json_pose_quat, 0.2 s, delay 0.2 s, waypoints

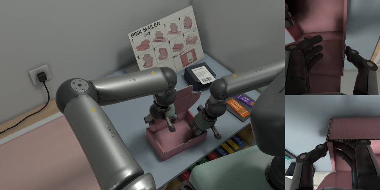R 516 -167 45, 29 -3 -96, -16 98 -8, 4, tips 0 -11 142, 23 11 144, 0 10 144, -23 10 144. L 537 18 161, 27 -9 -96, 5 100 -8, 47, tips 0 35 145, 23 -30 147, 0 -30 147, -23 -29 147. Base. Camera -78 323 1059, 63 -24 -74, -35 -94 0
{"right": {"position": [0.516, -0.167, 0.045], "rotation": [0.143, -0.088, 0.985, -0.029], "gripper": 0.004, "thumb": [0.000, -0.011, 0.142], "index": [0.023, 0.011, 0.144], "middle": [0.000, 0.010, 0.144], "ring": [-0.023, 0.010, 0.144]}, "left": {"position": [0.537, 0.018, 0.161], "rotation": [0.138, 0.018, 0.989, -0.045], "gripper": 0.047, "thumb": [0.000, 0.035, 0.145], "index": [0.023, -0.030, 0.147], "middle": [0.000, -0.030, 0.147], "ring": [-0.023, -0.029, 0.147]}, "base": [0.000, 0.000, 0.000]}

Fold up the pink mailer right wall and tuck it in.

{"right": {"position": [0.515, -0.168, 0.030], "rotation": [0.137, -0.088, 0.986, -0.030], "gripper": 0.001, "thumb": [0.000, 0.008, 0.132], "index": [0.023, 0.002, 0.141], "middle": [0.000, 0.001, 0.141], "ring": [-0.023, 0.002, 0.142]}, "left": {"position": [0.548, -0.006, 0.150], "rotation": [0.154, 0.077, 0.984, -0.036], "gripper": 0.031, "thumb": [0.000, 0.030, 0.144], "index": [0.023, -0.031, 0.147], "ring": [-0.023, -0.030, 0.147]}}
